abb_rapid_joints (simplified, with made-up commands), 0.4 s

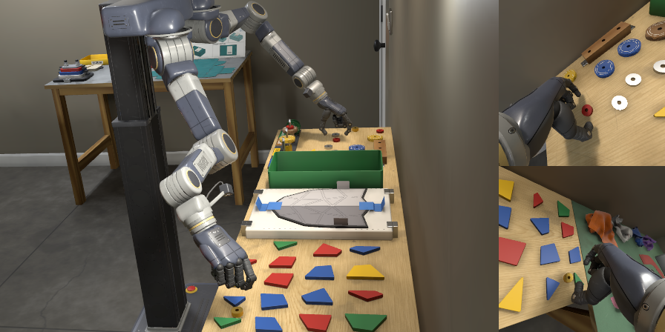R joints 55 45 43 58 2 -73 -58, 300 -718 73, 0 0 -100, 81 -58 0, 24, tips 16 20 106, 17 74 108, 6 44 74, -10 40 66, -22 39 60. L joints 63 84 -135 81 58 -9 46, 505 344 30, -1 -9 -100, -99 11 0, 41, tips 15 -9 117, 15 -85 118, 6 -44 74, -10 -40 66, -21 -39 59. Torso joints 647. Base. Camera 537 -1763 775, -16 91 -38, 99 14 -8
T_ROB_R: MoveAbsJ [54.6,44.8,43.2,58.4,2.2,-72.9,-58.5], v10, fine, tool0;
T_ROB_R: g_MoveTo 24.0;
T_ROB_R: Set_thumb [16.3,19.8,106.1];
T_ROB_R: Set_index [16.8,73.5,107.7];
T_ROB_R: Set_middle [5.9,44.0,74.3];
T_ROB_R: Set_ring [-10.1,40.4,66.1];
T_ROB_R: Set_little [-21.5,39.4,59.6];
T_ROB_L: MoveAbsJ [63.0,84.0,-134.9,81.4,58.0,-9.2,46.5], v10, fine, tool0;
T_ROB_L: g_MoveTo 40.7;
T_ROB_L: Set_thumb [15.3,-8.7,117.2];
T_ROB_L: Set_index [15.1,-85.0,118.1];
T_ROB_L: Set_middle [6.1,-43.8,74.0];
T_ROB_L: Set_ring [-9.8,-39.9,66.0];
T_ROB_L: Set_little [-21.3,-38.9,59.4];
Set_torso [646.6];
Set_base [0.0,0.0,0.0];

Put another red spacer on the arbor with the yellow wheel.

T_ROB_R: MoveAbsJ [54.6,44.8,43.2,58.3,2.2,-72.9,-58.5], v10, fine, tool0;
T_ROB_R: g_MoveTo 24.2;
T_ROB_R: Set_thumb [16.4,19.3,107.0];
T_ROB_R: Set_index [16.8,73.6,107.7];
T_ROB_R: Set_middle [5.9,44.0,74.5];
T_ROB_R: Set_little [-21.3,39.5,59.7];
T_ROB_L: MoveAbsJ [62.7,82.5,-134.9,79.6,57.7,-9.0,46.3], v30, fine, tool0;
T_ROB_L: g_MoveTo 40.9;
T_ROB_L: Set_thumb [14.8,-8.8,117.2];
T_ROB_L: Set_index [15.2,-84.5,118.0];
T_ROB_L: Set_middle [6.1,-43.9,73.4];
T_ROB_L: Set_ring [-9.8,-39.8,65.9];
T_ROB_L: Set_little [-21.1,-38.9,59.3];
